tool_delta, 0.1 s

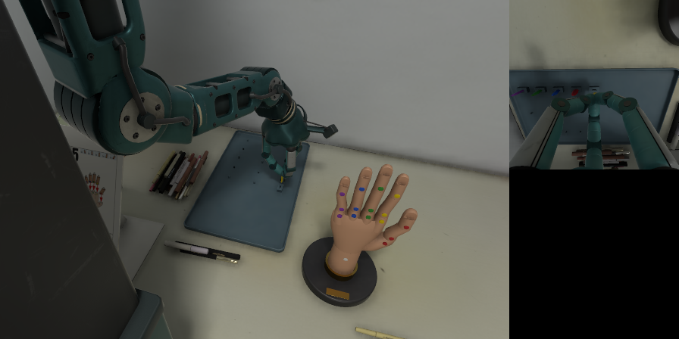R 82 484 536, 7 100 -1, -72 4 -69, 0, tips 0 -5 151, 6 4 151, -7 4 152. Base. Camera 553, 2 67 74, 100 -3 0

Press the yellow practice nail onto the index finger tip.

R514501465499501510522t500519488i476486481m527485478 B500500500
